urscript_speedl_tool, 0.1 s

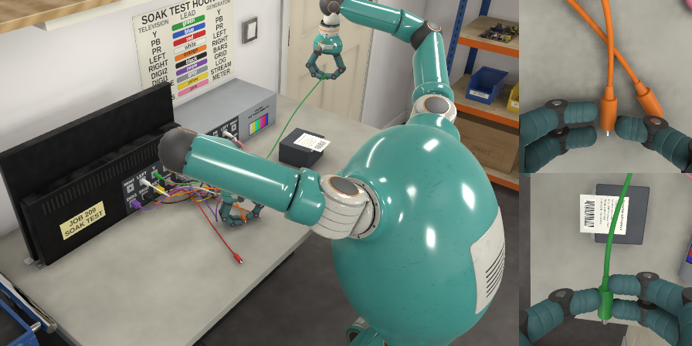R 208 660 1461, -1 100 1, -90 -1 45, 5, tips 0 -12 128, 12 10 130, -12 11 131. L -39 933 1091, 15 99 1, 95 -15 28, 13, tips 0 16 128, 12 -14 130, -12 -14 130. Base. Camera 1785, 0 57 82, 100 -1 0

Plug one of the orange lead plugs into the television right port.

speedl(in_tool([0.000, 0.000, 0.000, 0.00, 0.00, 0.00]), a=5) # right
rq_move(255) # right
set_thumb([0.000, 0.000, 0.000]) # right
set_index([0.000, 0.000, 0.000]) # right
set_middle([0.000, 0.000, 0.000]) # right
speedl(in_tool([0.009, -0.058, -0.009, 0.04, -0.14, 0.71]), a=5) # left
rq_move(223) # left
set_thumb([0.000, 0.000, 0.000]) # left
set_index([0.000, 0.000, 0.000]) # left
set_middle([0.000, 0.000, 0.000]) # left
set_base([0.000, 0.000, 0.00])
